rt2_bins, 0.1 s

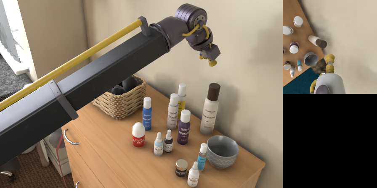R 667 -804 297, 35 -46 -82, 53 -62 57, 40. Camera -77 -673 667, 82 10 -56, 13 -99 0

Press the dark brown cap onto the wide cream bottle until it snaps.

0 125 132 129 121 123 128 0
